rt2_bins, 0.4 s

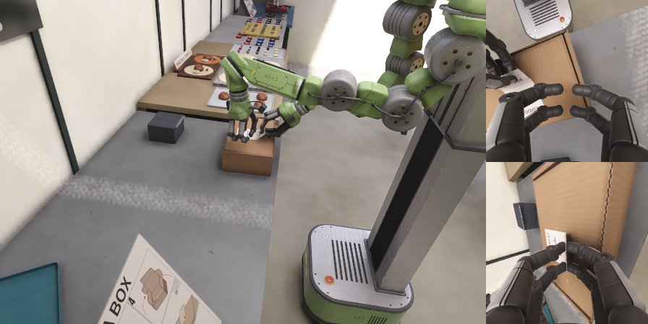R 514 -18 106, 74 2 -67, -67 -2 -74, 0, tips 19 -7 145, 18 5 145, -18 5 145, -18 -6 146. L 574 93 128, -18 -3 -98, 32 94 -9, 11, tips 18 14 131, 18 -13 130, -18 -13 131, -18 13 131. Base. Camera 490 1027 697, 7 -81 -58, -99 -14 7

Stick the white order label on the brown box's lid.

0 128 128 128 128 128 128 255 128 128 128 128 128 128 128 128 128 128 128 128 134 67 113 132 145 130 253 128 124 125 128 134 125 128 136 124 128 121 124 128 128 128
